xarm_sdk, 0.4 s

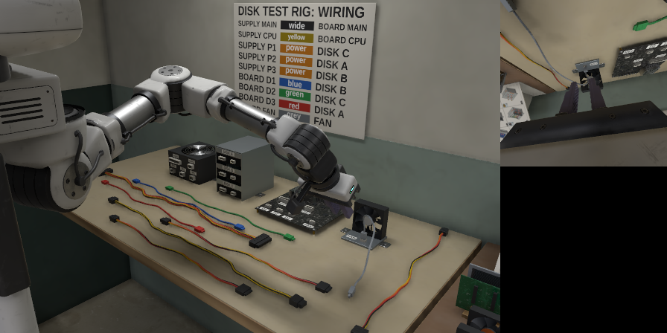R 747 -228 132, 62 3 -78, -6 100 -1, 21. Base. Camera -4 -715 549, 66 67 -34, 71 -70 0
arm.set_servo_cartesian([747.2, -227.9, 132.1, -179.2, 38.6, -175.8])
arm.set_gripper_position(160)
base.move(0.0, 0.0, 0.0)

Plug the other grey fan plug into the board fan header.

arm.set_servo_cartesian([726.7, -256.5, 171.3, -179.5, 13.2, -173.0])
